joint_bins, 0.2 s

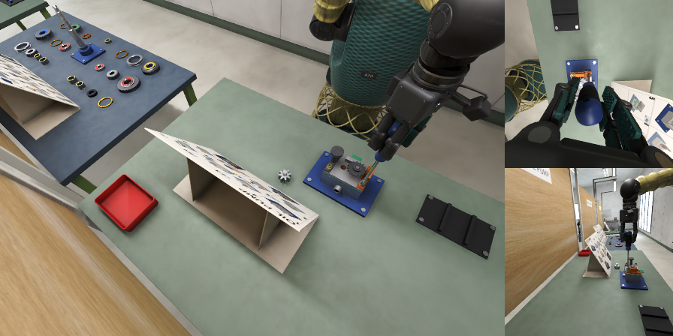R joints 154 -4 29 78 -9 -76 151, 741 73 277, 0 0 -100, 86 -50 0, 42. Torso joints 408. Base. Camera 1113 -21 674, -44 -29 -85, -43 90 -8

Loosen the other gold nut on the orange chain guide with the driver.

128 128 128 128 128 128 128 4 128 128 128 128
